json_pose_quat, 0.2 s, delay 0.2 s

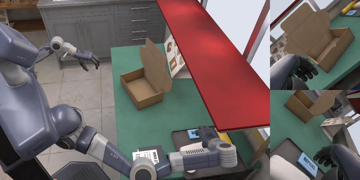R 542 -518 109, 25 8 -96, 49 85 20, 75, tips 15 2 125, 21 92 126, 4 92 126, -12 93 121, -27 92 108. L 442 220 171, 20 -16 -97, -74 62 -26, 47, tips 15 -16 125, 21 -78 125, 3 -77 125, -12 -78 122, -28 -80 109. Base. Camera -21 -685 982, 47 52 -72, 73 -68 -1
{"right": {"position": [0.542, -0.518, 0.109], "rotation": [0.110, 0.267, 0.954, 0.074], "gripper": 0.075, "thumb": [0.015, 0.002, 0.125], "index": [0.021, 0.092, 0.126], "middle": [0.004, 0.092, 0.126], "ring": [-0.012, 0.093, 0.121], "little": [-0.027, 0.092, 0.108]}, "left": {"position": [0.442, 0.220, 0.171], "rotation": [0.059, -0.420, 0.898, -0.117], "gripper": 0.047, "thumb": [0.015, -0.016, 0.125], "index": [0.021, -0.078, 0.125], "middle": [0.003, -0.077, 0.125], "ring": [-0.012, -0.078, 0.122], "little": [-0.028, -0.080, 0.109]}, "base": [0.000, 0.000, 0.000]}

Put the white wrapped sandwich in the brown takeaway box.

{"right": {"position": [0.541, -0.525, 0.108], "rotation": [0.106, 0.250, 0.960, 0.072], "ring": [-0.012, 0.092, 0.121], "little": [-0.028, 0.095, 0.107]}, "left": {"rotation": [0.059, -0.420, 0.898, -0.118], "thumb": [0.014, -0.016, 0.124], "middle": [0.003, -0.078, 0.125]}}
